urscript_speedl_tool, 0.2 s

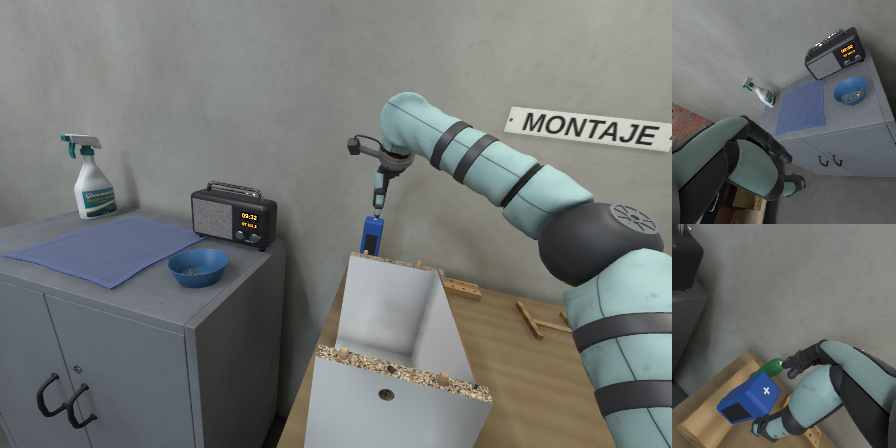R 110 152 547, 0 100 -1, 15 1 99, 64, tips 13 4 105, 17 84 106, 3 77 105. L -367 27 191, 0 100 0, 45 0 -89, 9, tips 12 -24 105, 13 -54 105, 5 -37 62. Base. Head -28 7. Camera 409, 4 35 94, 99 -12 0

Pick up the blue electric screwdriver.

speedl(in_tool([-0.017, 0.047, 0.048, -0.04, -0.03, 0.20]), a=5) # right
rq_move(40) # right
set_thumb([0.000, 0.000, 0.000]) # right
set_index([0.000, -0.008, -0.004]) # right
set_middle([0.000, 0.000, 0.000]) # right
speedl(in_tool([0.002, -0.001, 0.000, 0.00, 0.00, 0.00]), a=5) # left
rq_move(225) # left
set_thumb([0.000, 0.000, 0.000]) # left
set_index([0.000, 0.000, 0.000]) # left
set_middle([0.000, 0.000, 0.000]) # left
set_base([0.000, 0.000, 0.00])
set_head([0.00, 0.00])
